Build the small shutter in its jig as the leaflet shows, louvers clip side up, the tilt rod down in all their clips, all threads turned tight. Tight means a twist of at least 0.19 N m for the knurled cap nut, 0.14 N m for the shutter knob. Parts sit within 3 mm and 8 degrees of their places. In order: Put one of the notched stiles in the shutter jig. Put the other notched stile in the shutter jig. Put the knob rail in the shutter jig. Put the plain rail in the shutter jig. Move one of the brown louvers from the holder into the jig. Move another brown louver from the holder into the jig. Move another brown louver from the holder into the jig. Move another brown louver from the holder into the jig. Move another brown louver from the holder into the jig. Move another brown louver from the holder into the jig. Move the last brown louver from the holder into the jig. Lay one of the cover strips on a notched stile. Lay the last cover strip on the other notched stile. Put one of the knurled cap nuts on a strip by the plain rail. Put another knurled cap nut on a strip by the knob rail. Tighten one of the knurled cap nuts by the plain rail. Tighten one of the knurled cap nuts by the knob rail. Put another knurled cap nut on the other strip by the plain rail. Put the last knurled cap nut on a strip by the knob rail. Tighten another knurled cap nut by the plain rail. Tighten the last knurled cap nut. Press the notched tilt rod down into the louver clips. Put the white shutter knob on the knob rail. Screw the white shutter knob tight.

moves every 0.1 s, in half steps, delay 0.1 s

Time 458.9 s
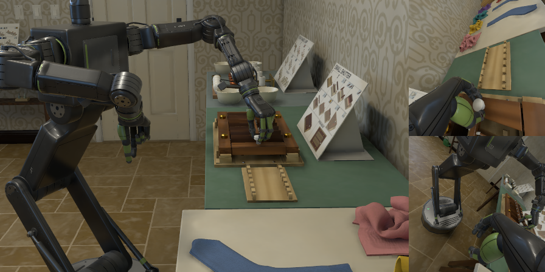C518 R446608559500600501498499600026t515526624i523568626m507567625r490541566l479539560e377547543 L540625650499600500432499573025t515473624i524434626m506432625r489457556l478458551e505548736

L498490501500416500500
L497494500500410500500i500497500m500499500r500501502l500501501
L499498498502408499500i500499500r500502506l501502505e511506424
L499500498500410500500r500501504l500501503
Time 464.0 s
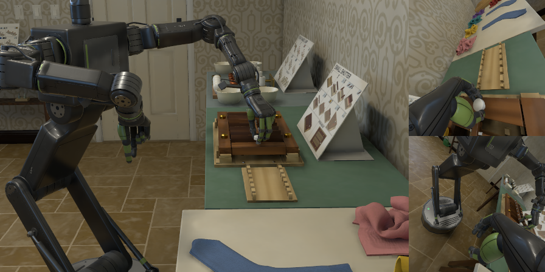C518 R446608560500600501498499600026t515526624i523568626m507567625r490541566l479539560e377547543 L540625649500600500447500585023t515472624i524436626m506434626r490457556l478458551e505545736

L498486501500442500500t500504500i500497500m500497500e503532497
L500488503500426500500t501504500i500495500m500496500e507522479
L500492500500416500500m500497500e510510458
L499496498500410500500t500501500i500497500r500501502l500501501e512506439
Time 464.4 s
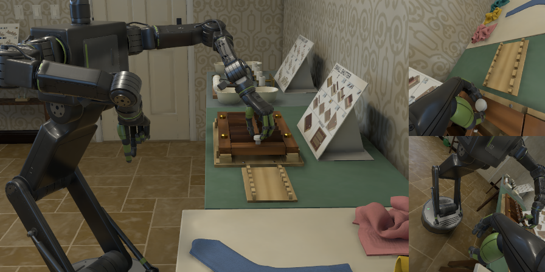C518 R446608560500600500498500600026t515526624i523568626m507567625r490541566l479539560e377547543 L540623650499600500414499550031t515477625i525431626m506430626r490457556l478458551e506550733

L499498498500408500500i499499500r501503503l501503503
L498500501502406499500r500501505l500501504
L497502503503408500500r500501504l501501503e505514414
L497506503501408502500m500500499r500499505l501500505
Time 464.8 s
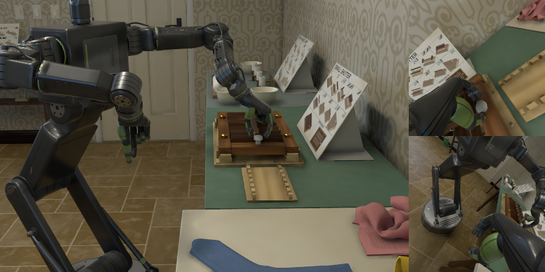C518 R446608559500600501498499600026t515526624i523568626m507567625r490541566l479539560e377547543 L541623649500600499401500483033t515477624i524429626m506430626r490459560l478460554e508552717

Re503502500 L497512503501408502500r500501505e495512414
L496514501501430502500r500501503l500500504e494508428
L497504500502466499500r500500502
Lr500500501
